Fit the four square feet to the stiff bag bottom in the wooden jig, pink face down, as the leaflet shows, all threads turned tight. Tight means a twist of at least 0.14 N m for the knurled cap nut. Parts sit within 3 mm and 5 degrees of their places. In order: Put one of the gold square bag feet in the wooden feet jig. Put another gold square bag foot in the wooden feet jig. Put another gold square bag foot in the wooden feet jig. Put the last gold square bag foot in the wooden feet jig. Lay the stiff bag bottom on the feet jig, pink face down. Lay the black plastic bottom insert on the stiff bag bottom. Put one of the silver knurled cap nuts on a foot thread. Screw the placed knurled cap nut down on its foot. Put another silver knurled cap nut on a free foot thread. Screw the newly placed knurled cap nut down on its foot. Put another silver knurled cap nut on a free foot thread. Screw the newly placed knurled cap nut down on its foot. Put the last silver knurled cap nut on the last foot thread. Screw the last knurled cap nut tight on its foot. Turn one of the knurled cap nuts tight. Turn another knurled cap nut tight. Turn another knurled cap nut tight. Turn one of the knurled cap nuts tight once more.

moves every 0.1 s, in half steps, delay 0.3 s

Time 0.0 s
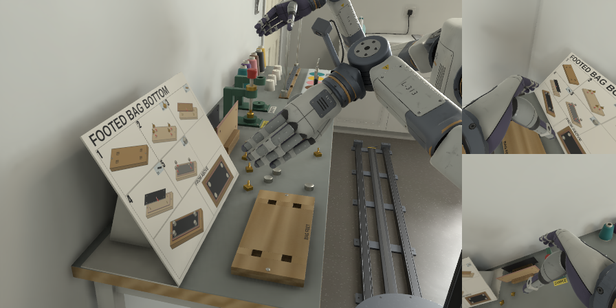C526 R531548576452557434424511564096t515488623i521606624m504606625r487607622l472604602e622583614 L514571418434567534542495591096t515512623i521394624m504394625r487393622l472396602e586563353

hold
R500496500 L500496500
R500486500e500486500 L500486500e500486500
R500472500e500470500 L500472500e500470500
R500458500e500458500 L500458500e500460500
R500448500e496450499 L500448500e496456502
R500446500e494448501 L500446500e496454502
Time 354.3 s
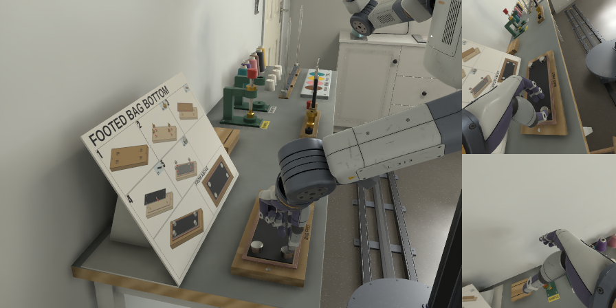C526 R528514598447557437429511570096t515488623i521606624m504606625r487607622l472604602e621547635 L526615401500600500512500401027t515474624i524432626m506432625r490460566l479461559e598532370

hold
hold
hold
hold
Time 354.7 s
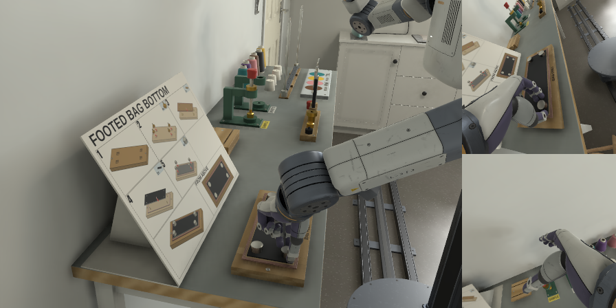C526 R527514598447557437429511570096t515488623i521606624m504606625r487607622l472604602e621547635 L526618399500600500514500401027t515474624i524432626m506432625r490460566l479461559e598534370

Lt500490500i500505500m500510500
hold
L502500501t500495500i500506500m500505500
Lt500501500i500506500m500499500
L500502500498502499500t500498499i500504500m500502499
L500502500498504499500t501485496i499505498m500508497r500500499l500500499
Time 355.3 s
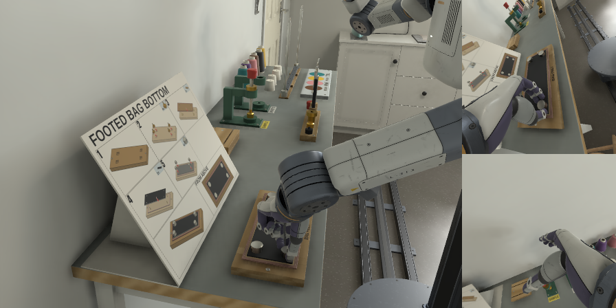C526 R527514598447557437429511570096t515488623i521606624m504606625r487607622l472604602e621547635 L526618400500600500513500401017t515469625i524436626m506438626r490460566l479461559e597534370

L500500500500512500500t503476492i498508496m499512495r500500497l500500497e488498506
L500500500500522500500t503476492i498508496l501500497
L500500500501526498500t502478493r500500497
L500498500501526498500i499509497r500500497l501499498
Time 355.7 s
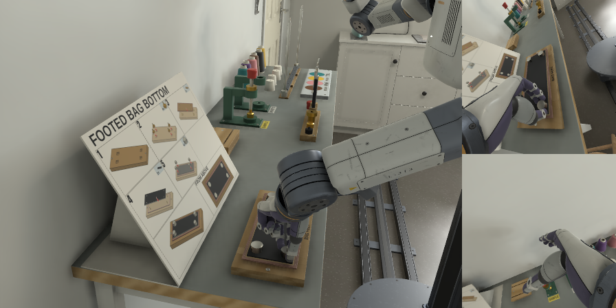C526 R528514598447557437429511570096t515488623i521606624m504606625r487607622l472604602e621547635 L526619400500600499512499401016t515470625i524439626m507438626r490460566l479461559e597534371

L502498501500528500500i499510497l500500498
L502500501500528500500r500500497l500500498
L502500501500528500500t500478491m500512495r500500497l500500498
L502498501500528500500t499476490i498511496l500499498
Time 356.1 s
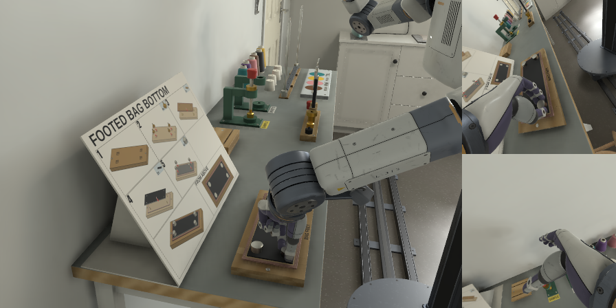C526 R527514598447557437429511570096t515488623i521606624m504606625r487607622l472604602e621547635 L526619399500600500495500400013t516467625i523438625m505439625r490460562l479461556e593535373

L502498501500528500500t499474490i498512496m500513495r500499497l500499498
L502498501500528500500t499475490e472498519
L502500501500528500500l500499499
L502500501500528500500
